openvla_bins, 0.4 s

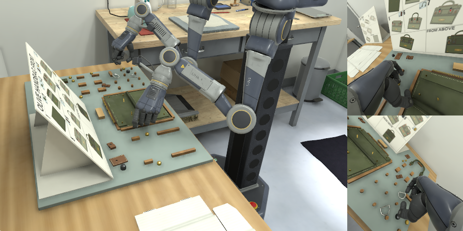R -217 -224 1359, -4 84 55, -77 32 -55, 15, tips 17 26 107, 18 68 108, 6 44 74, -10 40 67, -21 39 60. L -114 27 1051, -26 79 55, 29 -47 83, 28, tips 16 -17 107, 16 -76 107, 6 -43 74, -10 -40 66, -22 -39 59. Base. Camera 640, 4 -84 -55

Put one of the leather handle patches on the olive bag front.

128 128 128 128 128 128 40 128 128 128 128 128 128 128 128 128 128 128 128 128 128 128 121 155 87 134 77 72 73 128 128 128 128 128 128 128 128 128 128 128 128 128 128 128 128 128 128
